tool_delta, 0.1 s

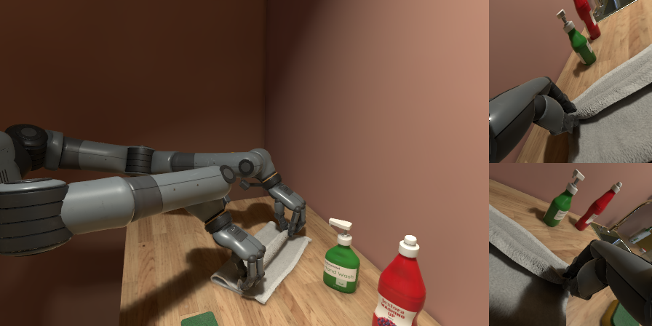R 10 482 607, 6 100 -4, 87 -7 -50, 0, tips 16 34 124, 24 50 125, 6 50 125, -13 47 121. L 129 481 814, 6 100 -3, -86 7 50, 0, tips 17 -36 124, 24 -52 125, 6 -52 125, -13 -48 121. Camera 1427, 0 32 95, 100 0 0

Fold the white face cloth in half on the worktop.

R500500501500500500501t502501498i501510500m500512500r498515500 L500500500t501499497i501495499m500491498r498484501
